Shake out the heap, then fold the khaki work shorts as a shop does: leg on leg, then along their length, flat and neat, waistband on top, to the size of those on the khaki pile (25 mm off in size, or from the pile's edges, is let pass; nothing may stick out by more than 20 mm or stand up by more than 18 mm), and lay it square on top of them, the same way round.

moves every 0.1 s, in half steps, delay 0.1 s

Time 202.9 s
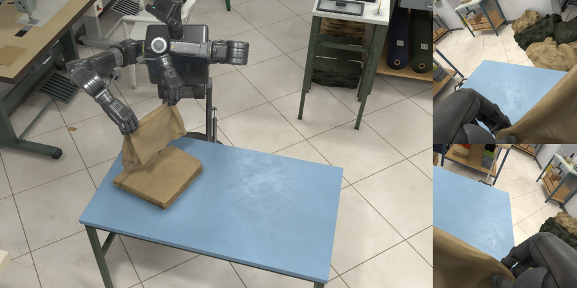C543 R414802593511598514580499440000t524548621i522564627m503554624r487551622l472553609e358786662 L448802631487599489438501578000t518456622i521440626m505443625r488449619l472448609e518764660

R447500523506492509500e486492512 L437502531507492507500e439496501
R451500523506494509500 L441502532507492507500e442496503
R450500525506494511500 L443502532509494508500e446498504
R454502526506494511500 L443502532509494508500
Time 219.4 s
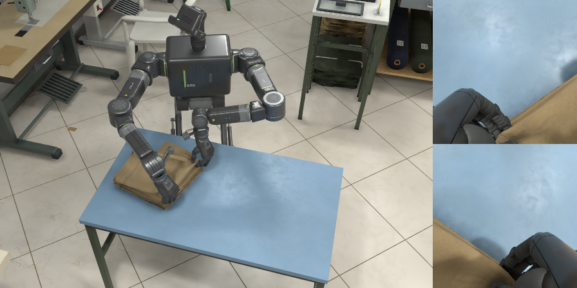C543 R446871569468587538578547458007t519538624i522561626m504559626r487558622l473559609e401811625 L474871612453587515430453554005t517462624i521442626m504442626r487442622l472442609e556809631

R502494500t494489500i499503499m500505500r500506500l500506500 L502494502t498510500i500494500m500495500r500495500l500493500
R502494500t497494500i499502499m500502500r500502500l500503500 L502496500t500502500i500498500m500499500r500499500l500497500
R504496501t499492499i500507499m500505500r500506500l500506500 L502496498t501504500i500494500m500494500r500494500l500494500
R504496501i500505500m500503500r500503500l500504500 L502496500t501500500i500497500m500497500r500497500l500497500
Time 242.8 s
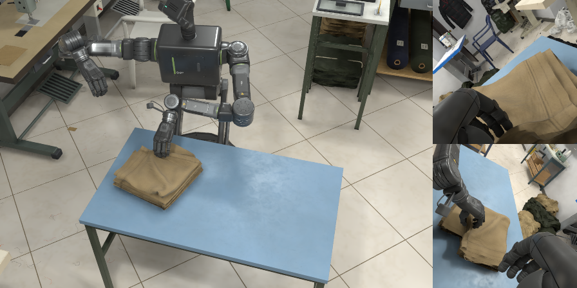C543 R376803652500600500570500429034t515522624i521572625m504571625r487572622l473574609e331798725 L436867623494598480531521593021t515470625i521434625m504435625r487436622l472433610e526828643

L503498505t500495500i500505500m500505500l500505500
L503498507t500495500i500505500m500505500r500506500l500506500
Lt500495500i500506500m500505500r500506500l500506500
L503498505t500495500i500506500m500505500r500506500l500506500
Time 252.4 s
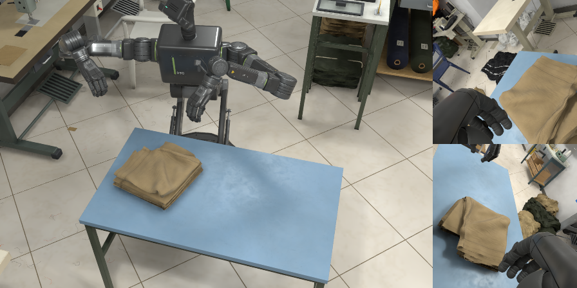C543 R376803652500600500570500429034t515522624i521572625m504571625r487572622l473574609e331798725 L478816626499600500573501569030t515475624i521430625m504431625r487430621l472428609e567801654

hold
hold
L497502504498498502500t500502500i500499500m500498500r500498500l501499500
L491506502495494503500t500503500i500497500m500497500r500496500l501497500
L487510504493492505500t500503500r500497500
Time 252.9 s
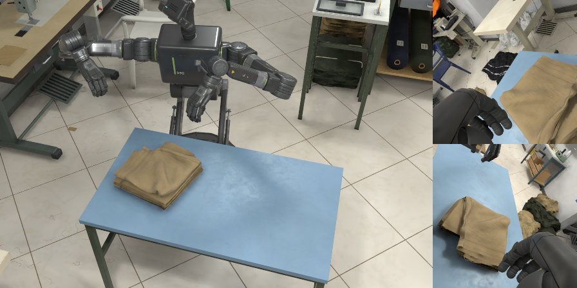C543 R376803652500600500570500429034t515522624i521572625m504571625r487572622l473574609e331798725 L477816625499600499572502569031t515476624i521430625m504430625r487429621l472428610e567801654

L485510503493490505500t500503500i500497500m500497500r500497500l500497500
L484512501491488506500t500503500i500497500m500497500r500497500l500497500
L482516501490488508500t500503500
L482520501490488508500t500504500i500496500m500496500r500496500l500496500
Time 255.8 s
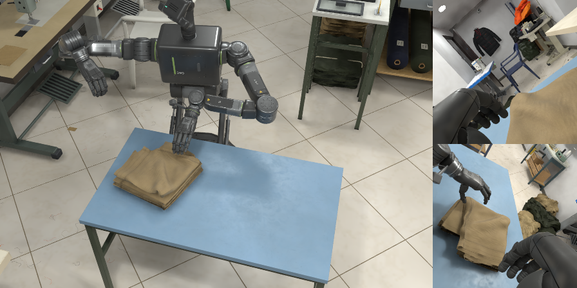C543 R376803652500600500570500429034t515522624i521572625m504571625r487572622l473574609e331798725 L458856617485588455528547584070t515496624i521411625m504411625r487410622l473409608e551829648

L497528495
L497528495
L499528496
L498528498
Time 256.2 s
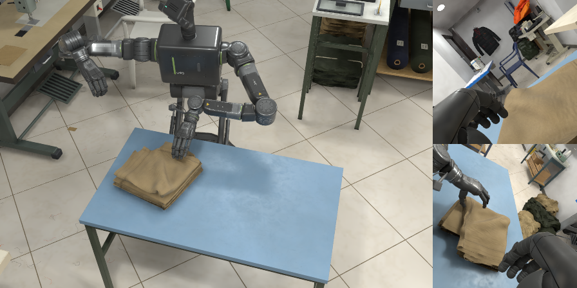C543 R376803652500600500570500429034t515522624i521572625m504571625r487572622l473574609e331798725 L457862616485588456528547584070t515496624i521411625m504411625r487410622l473409608e550832649

L500524498
L500520500e498504500
Le498500498
hold
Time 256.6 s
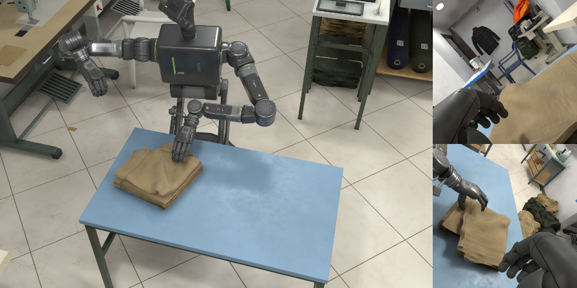C543 R376803652500600500570500429034t515522624i521572625m504571625r487572622l473574609e331798725 L456867615485588456528547584070t514496624i521411625m504411625r487410622l473409608e550835650

L504500499
L506500499
L509500498
L511500498
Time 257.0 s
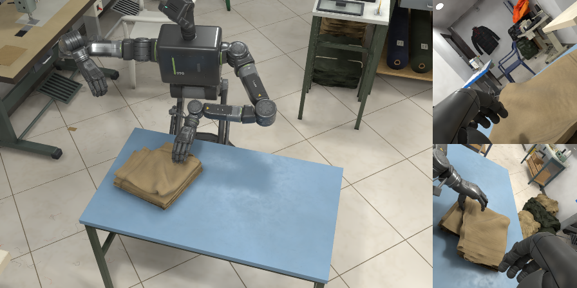C543 R376803652500600500570500429034t515522624i521572625m504571625r487572622l473574609e331798724 L457867615485588456528547584070t515496624i521411625m504411625r487410622l473409608e551835650

L515500497
L515500497
L515500497
L514500499t498501500
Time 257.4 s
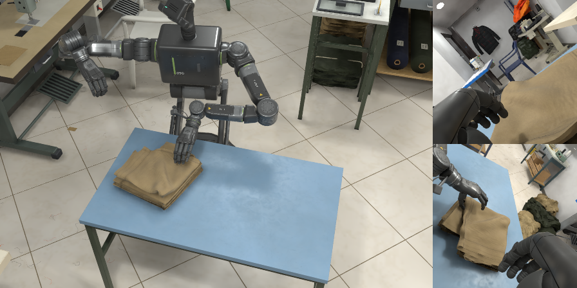C543 R376803652500600500570500429034t515522624i521572625m504571625r487572622l473574609e331798724 L459867614485588456528547584069t517495624i521411625m504411625r487410622l473409608e553834651

L515500497t497501500
L513500496t497502500
L511500498t496503500
L508498500
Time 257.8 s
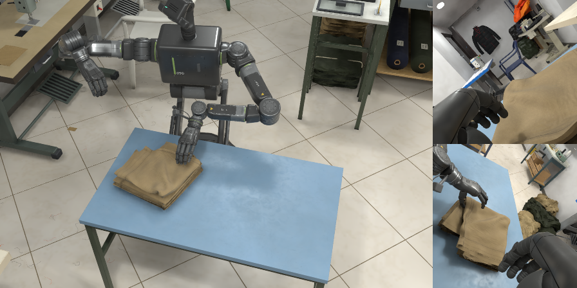C543 R376803652500600500570500429034t515522624i521572625m504571625r487572622l473574609e331798724 L461867613485588456528547584069t517494624i521411625m504411625r487410622l473409608e555834652

hold
Lt496503500
L504500501t496503500
hold
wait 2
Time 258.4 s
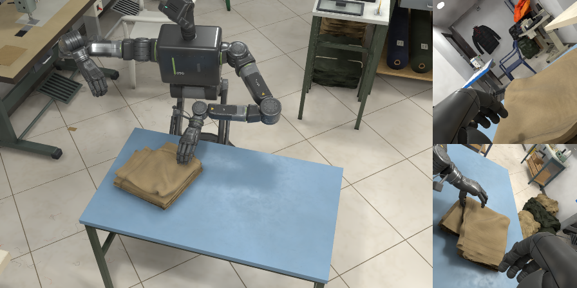C543 R376803652500600500570500429034t515522624i521572625m504571625r487572622l473574609e331798724 L462867613485588456528547584071t515496625i521411625m504411625r487410622l473409608e556834652

L504500499
L507500497t497501499
L511500496
L511500496
L511500496t498501499
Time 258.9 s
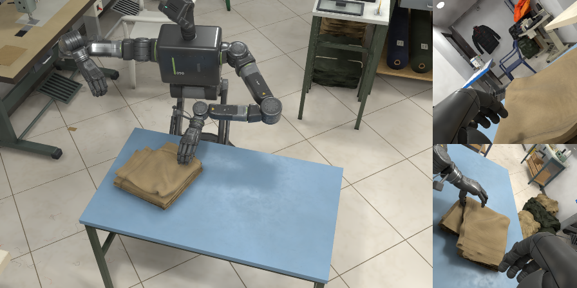C543 R376803652500600500570500429034t515522624i521572625m504571625r487572622l473574609e331798724 L463867613485589456528547584071t514496624i521411625m504411625r487410622l473409608e557834652

L509500498
hold
hold
L502490500
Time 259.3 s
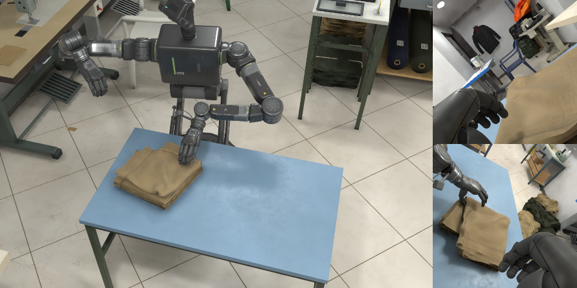C543 R376803652500600500570500429034t515522624i521572625m504571625r487572622l473574609e331798724 L464867612485588456528547584071t515496624i521411625m504411625r487410622l473409608e558834653

L502478500t498500500e501484496
L502468500e501478494
L502462502t501499501e499478494
L502460502e495482493
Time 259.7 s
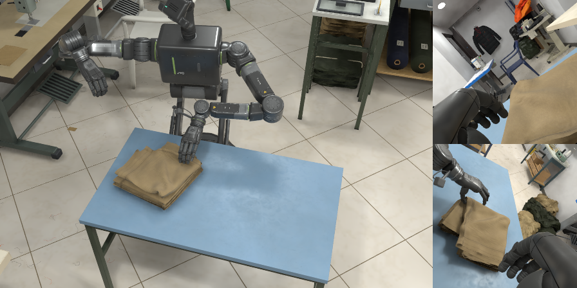C543 R376803652500600500570500429034t515522624i521572625m504571625r487572622l473574609e331798725 L464863612485588456528547584071t513497624i521411625m504411625r487410622l473409608e558831652

L500456502502496500500e492478488
L493456503502494498500t501500500
L489456506504490499500t501500500
L482458507504490499500
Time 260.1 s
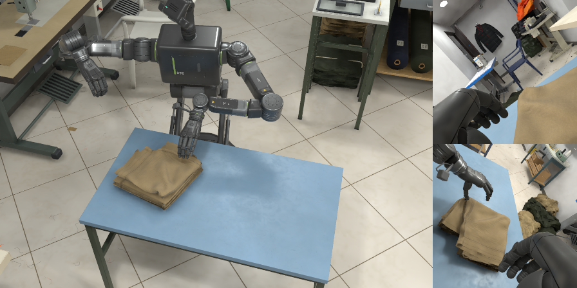C543 R376803652500600500570500429034t515522624i521572625m504571625r487572622l473574609e331798725 L463855612487589456526546585070t514496624i521411625m504411625r487410622l473409608e556827650

L478460508504490499500
L476464510504490499500
L476468510504490499500
L478474510504492499500
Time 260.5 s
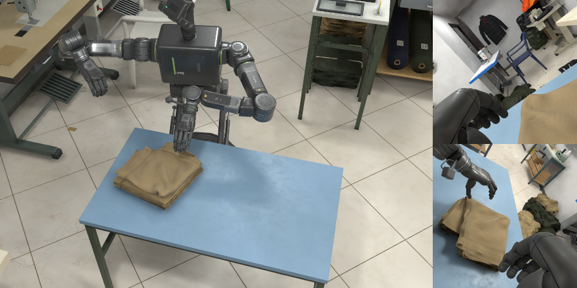C543 R376803652500600500570500429034t515522624i521572625m504571625r487572622l473574609e331798725 L458848614491591459520542588070t515496624i521411625m504411625r487410622l473409608e548824646

L480478506502494500500e464482487
L489486506e479488492
hold
hold
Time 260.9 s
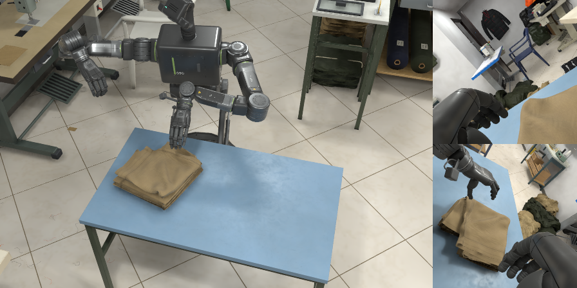C543 R376803652500600500570500429034t515522624i521572625m504571625r487572622l473574609e331798725 L455844615492591460517541590070t515496624i521411625m504411625r487410622l473409608e541821643

L502498500500500500500
hold
Lt505497501i500497500
Lt531480499i501485497m500489501r500496500l500499500
Lt552455487i503466488m500469498r499485498l498495498
Lt551433468i505456478m500453490r497465491l493482490
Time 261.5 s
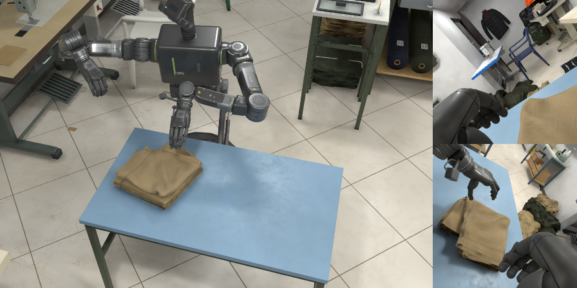C543 R376803652500600500570500429034t515522624i521572625m504571625r487572622l473574609e331798724 L455844615493591460517541590069t524492626i521406625m504408625r487409622l473409608e541822643

Lt519424454i504466480m500454481r496458484l490476484
Lt490439459i502482486m500467480r497466482l490473479
Lt481465476i501492492
Lt489487490i501494493m500492492r499490491l496491490
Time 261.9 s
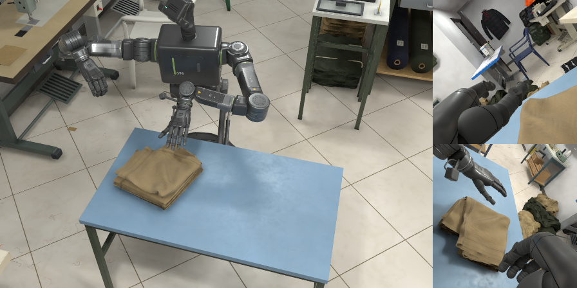C543 R376803652500600500570500429034t515522624i521572625m504571625r487572622l473574609e331798724 L455844615493591460517541590037t570410583i526363603m504354610r484366608l464387596e541822643

Lt494496499
L498502502t497498500r499496496l499499498
L488506500500502500500
L478512500500504500500t499500501
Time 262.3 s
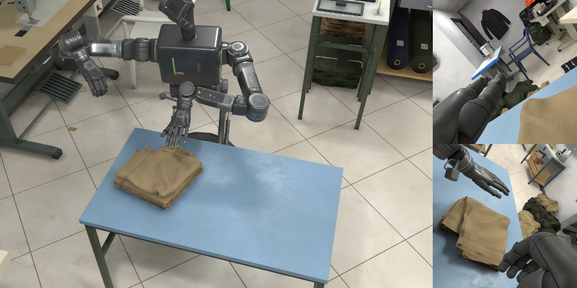C543 R376803652500600500570500429034t515522624i521572625m504571625r487572622l473574609e331798724 L455845615493591460517541590030t557396574i527357597m504347602r483356599l460378586e540822643

L470514498498506500500t499500500
L468518498498506502500
L466520496498506502500t501500500
L466524496498506502500t501500500
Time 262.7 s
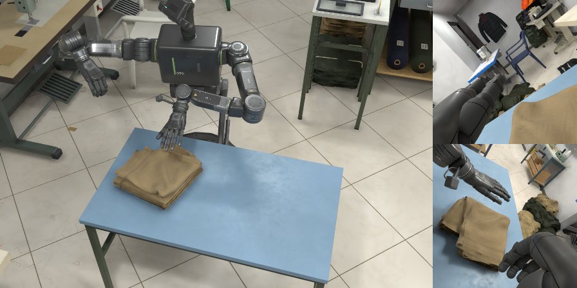C543 R376803652500600500570500429034t515522624i521572625m504571625r487572622l473574609e331798724 L449848614491591459520542589030t555396574i527357596m504347602r482355598l460377585e536824643

L464526495498506502500e474510499
L464530497498506502500
L464532497498508502500t501500500
L466534498498508502500
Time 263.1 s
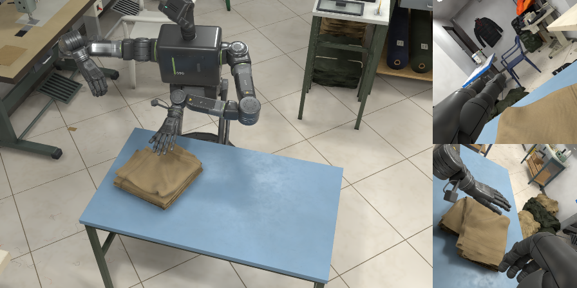C543 R376803652500600500570500429034t515522624i521572625m504571625r487572622l473574609e331798725 L441853613489590459523543587030t556396574i527357596m504347602r482355598l460377585e531826643

L468536496498508502500t499500500
L470536496498508502500t497499500
L472538497498508500500t496499500
L476538498498508502500t496499500e485514503
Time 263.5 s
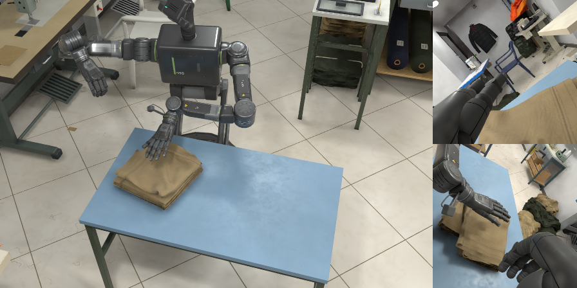C543 R376803652500600500570500429034t515522624i521572625m504571625r487572622l473574609e331798725 L434861612486590458528544585030t557396574i527357596m504347602r482355598l460377585e527831644

L480540500498508502500t501500500
L486540499498508502500
L488540500498508502500
L492540500498508502500
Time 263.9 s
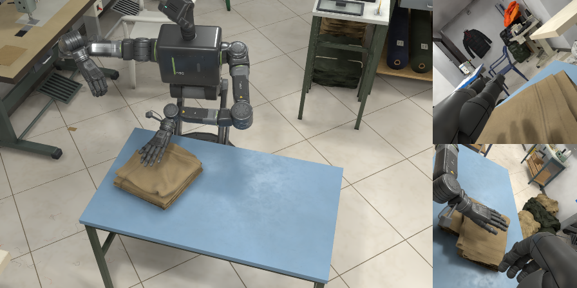C543 R376803652500600500570500429034t515522624i521572625m504571625r487572622l473574609e331798724 L429869611484589458532545583029t555396574i527357596m504347602r482355598l460377585e525834645

L496538501498508502500
L500536500498506502500e503514507
L502534500
L502532500
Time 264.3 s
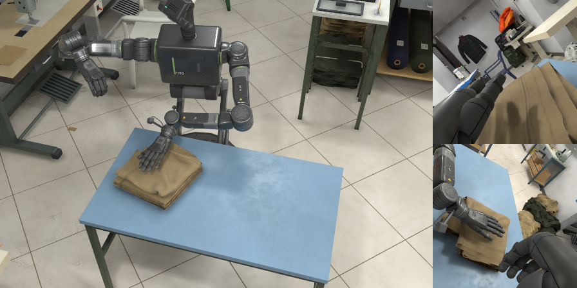C543 R376803652500600500570500429034t515522624i521572625m504571625r487572622l473574609e331798725 L428878611481588458536547581030t556396574i527357596m504347602r482355598l460377585e526838646

L502532502
L502528502
L502524502
L502518502
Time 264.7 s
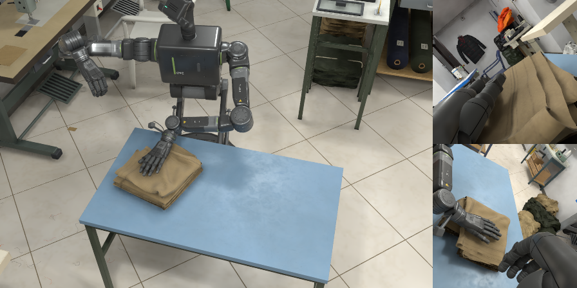C543 R376803652500600500570500429034t515522624i521572625m504571625r487572622l473574609e331798725 L428884611481588457536547581030t556396574i527357596m504347602r482355598l460377585e525842648

L502508502
hold
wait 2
L502500500
L502504500
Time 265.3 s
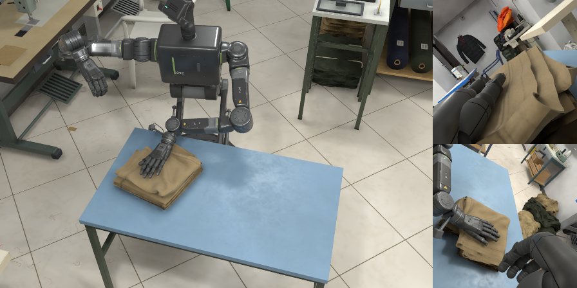C543 R376803652500600500570500429034t515522624i521572625m504571625r487572622l473574609e331798725 L428887611481588457536547581030t556396574i527357596m504346601r482355598l460377585e525843648

L500506500
L500506500
Lm501501501e496494497
hold
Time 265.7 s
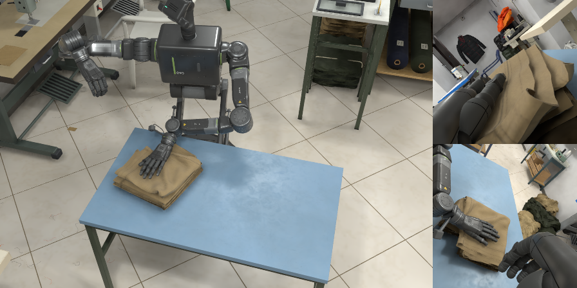C543 R376803652500600500570500429034t515522624i521572625m504571625r487572622l473574609e331798725 L428888611480588457536547580030t556396574i527356596m504346601r482355598l460377585e525844649

L500500498i500500501
hold
L499498496i500501501
L499498496i500501500
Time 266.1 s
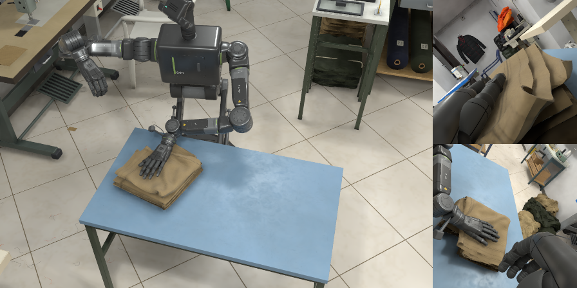C543 R376803652500600500570500429034t515522624i521572625m504571625r487572622l473574609e331798725 L428888611480588457536547580030t556396574i527356596m504346601r482355597l460377585e525843648

L499498496t500501500
L499498496i500501500m500501501
L499498496i500500501
L499498496
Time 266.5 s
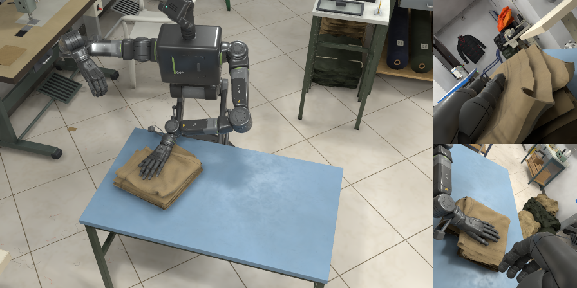C543 R376803652500600500570500429034t515522624i521572625m504571625r487572622l473574609e331798725 L427888610480588457536547580030t555396574i527357596m505347602r482355597l460377585e524843648

Lt500499501
Lt499499501
Lt499499500m500500501r501500500
Li500500499
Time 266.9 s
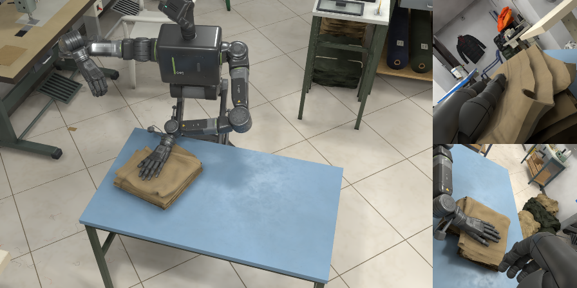C543 R376803652500600500570500429034t515522624i521572625m504571625r487572622l473574609e331798725 L427888609480588457536547580030t556396575i527356597m504347602r482355597l460377585e524843648

Lt501500500
Lt501500500r499500500
Li500500501m501500500
Lt499500500m500500499
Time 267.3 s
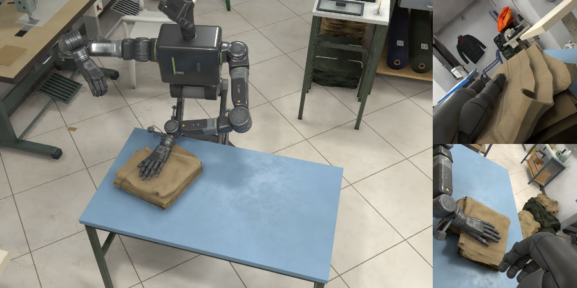C543 R376803652500600500570500429034t515522624i521572625m504571625r487572622l473574609e331798725 L427888609481588457536547580030t556396574i527356596m504347603r483355597l460377585e524843648

Li500501501
L502500500500502500500i500500499
Li500499498
Li500499498r501500500
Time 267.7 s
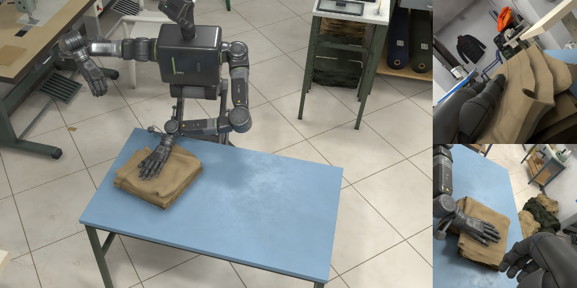C543 R376803652500600500570500429034t515522624i521572625m504571625r487572622l473574609e331798725 L427888609480588457536547580029t555396574i527357598m505346601r482355597l460377585e524843648

hold
Lt501500500i500498497
Li501497496
Li501497495
L502500502502500498500i501498495
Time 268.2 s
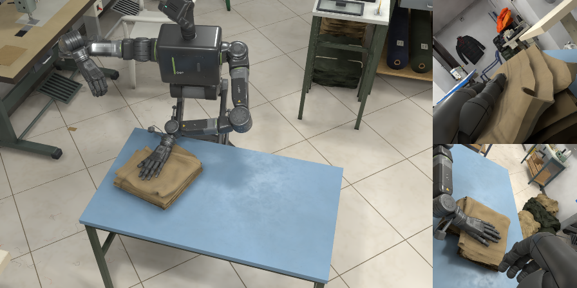C543 R376803652500600500570500429034t515522624i521572625m504571625r487572622l473574609e331798725 L427888609480588457537547580030t556396574i527357598m505346601r483355597l460377585e524843648

L501498504507500497500i500498495
L503498505509500496500t499500500i500497494m500500501
L503500507509500496500i500500498r500501501
L503500507509500496500i500502503
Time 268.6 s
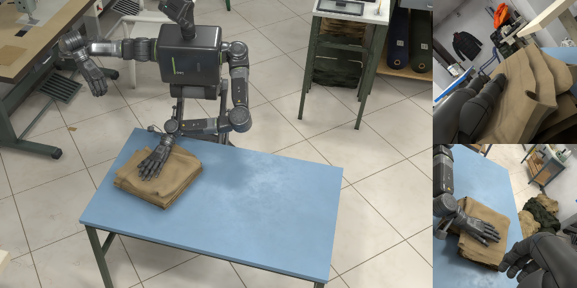C543 R376803652500600500570500429034t515522624i521572625m504571625r487572622l473574609e331798725 L427888610482590461538543582032t556396574i527354592m504345601r483354596l460377585e524842648

L503500505511500496500i500502504m500502502
L503500505511500496500i500502504r500502502
L503502505509500496500i500502504r500502503
Lm500504504r500503504l501501501
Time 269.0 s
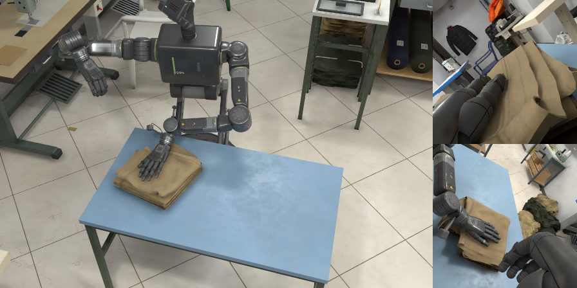C543 R376803652500600500570500429034t515522624i521572625m504571625r487572622l473574609e331798725 L427888611485593465539538584032t555396574i527355594m504345599r482354595l460377584e524841647

Li500503504
L502506500i500504504m500505505
L500506498i500504504r500504504l500501501
L499506496i500503504m501504505
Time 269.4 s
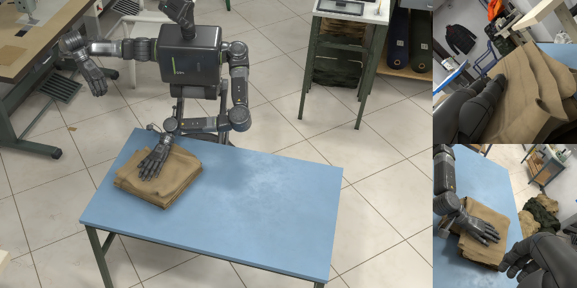C543 R376803652500600500570500429034t515522624i521572625m504571625r487572622l473574609e331798725 L427888611485593465539538584031t555396574i527356596m504346600r482354596l460377585e523840647

L499508496m501504505r501504504
L499508496i500503504m501504505r501503504l500500501
L499508496
L499508496
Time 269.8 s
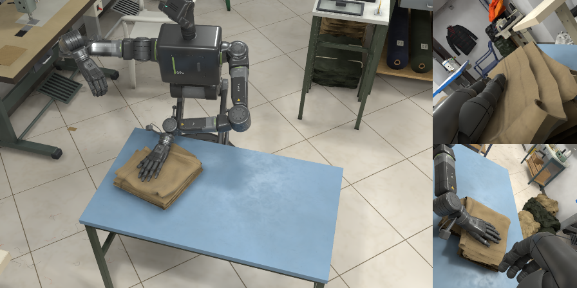C543 R376803653500600500570500429034t515522624i521572625m504571625r487572622l473574609e331798725 L427887610485592465538538584030t555396574i527356597m504347602r482355597l460377585e523840647

L499508496
Ll500499499
hold
Ll500499498
hold
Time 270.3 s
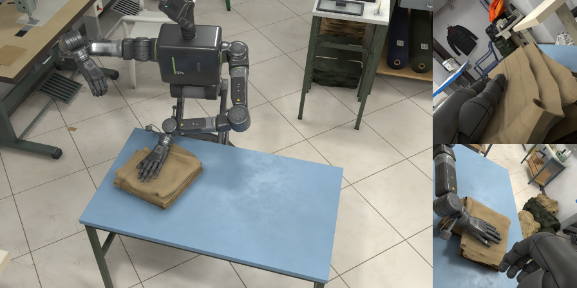C543 R376803652500600500570500429034t515522624i521572625m504571625r487572622l473574609e331798725 L426887609485592465538539584030t555396574i527357597m504347602r482355598l460377585e522840647

hold
Li500503502l499499499
Lr501503502l499498498
L502502500
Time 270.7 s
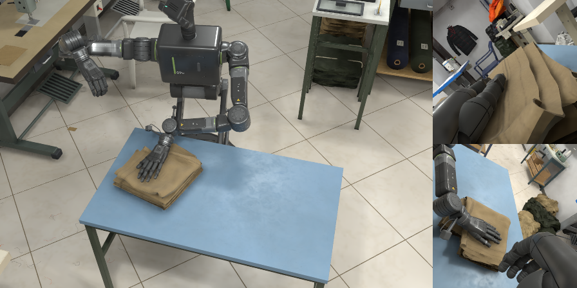C543 R376803652500600500570500429034t515522624i521572625m504571625r487572622l473574609e331798725 L426887609485592465538539584030t555396574i527357597m504347602r482355598l460378586e522840647

L502494500l500498497
L502484500
L502478502506502499500l500499498e500478492
L502474502i499501502m500501501r500501502l500499499
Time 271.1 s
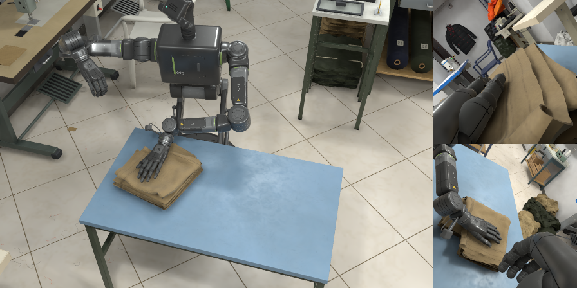C543 R376803652500600500570500429034t515522624i521572625m504571625r487572622l473574609e331798725 L426886609485593466539537584028t555396574i527358598m505348604r483357598l460377585e522839647

L502472502i500499500r500500501
L502474498i500498498m500498498r500498499l500499499
L505476495i500498498m500497497r499498498l500499499
L510478488500502500500
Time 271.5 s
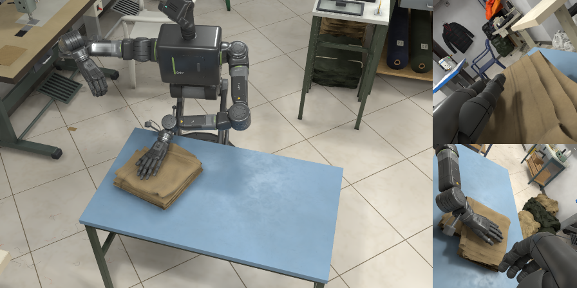C543 R376803652500600500570500429034t515522624i521572625m504571625r487572622l473574609e331798725 L426881609485594468539535585028t555396574i527358598m505349605r483357600l460376584e523836645

L516480481
L522482472498502502500r500499499
L524484468498502502500
L527486462498502502500
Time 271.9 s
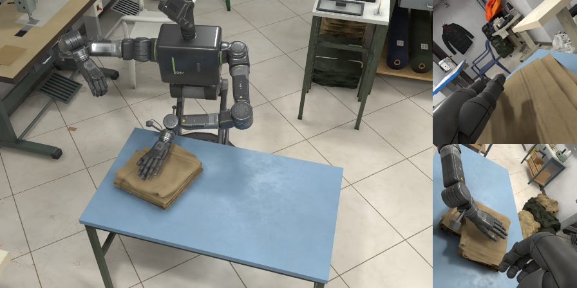C543 R376803652500600500570500429034t515522624i521572625m504571625r487572622l473574609e331798725 L429878605485593468540536584030t555396574i527357597m505347602r482355598l460376584e526834645

L529488463498502502500e525484497
L531494463498502502500e525486497
L529498467498502502500
L529504467
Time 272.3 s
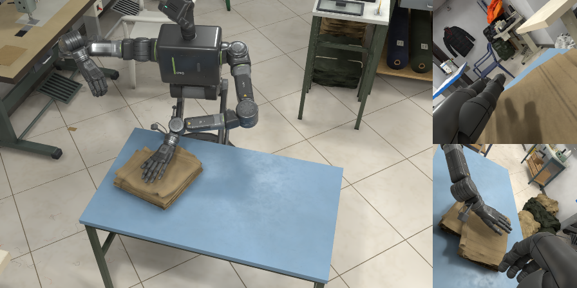C543 R376803652500600500570500429034t515522624i521572625m504571625r487572622l473574609e331798725 L434876597483593467541537583030t555396574i527357597m505347602r482355597l460376584e531831644

L531506467
L532512469
L530514473
L522516480
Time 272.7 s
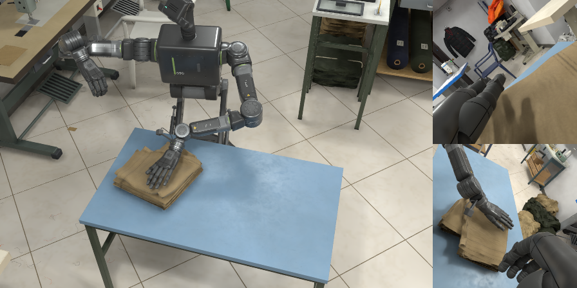C543 R376803652500600500570500429034t515522624i521572625m504571625r487572622l473574609e331798725 L440878590483593466542538583030t555396574i527357597m505347602r482355597l460376584e536831645

L514518488
L507520495
L504520501
L502520502e495508503
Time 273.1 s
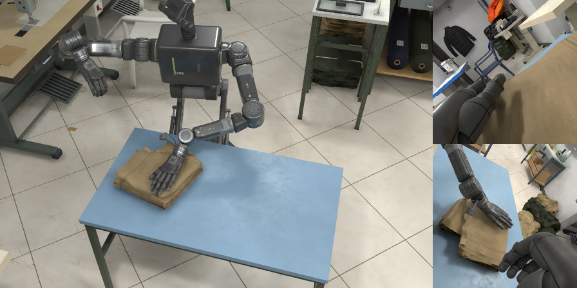C543 R376803652500600500570500429034t515522624i521572625m504571625r487572622l473574609e331798725 L443882587483593466541538583030t555396574i526357597m505347602r482355597l460376584e537833646

L502522502e495508503
L502524502e495510503
L502524502
L502516502r500501501
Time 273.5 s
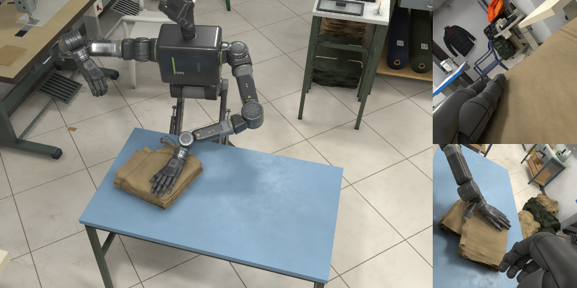C543 R376803652500600500570500429034t515522624i521572625m504571625r487572622l473574609e331798725 L443886587483593466541538583030t555396574i527356597m505347602r482354597l460376584e537835646

hold
hold
Li500503503m499501501r501502502
Li500503504l499501500
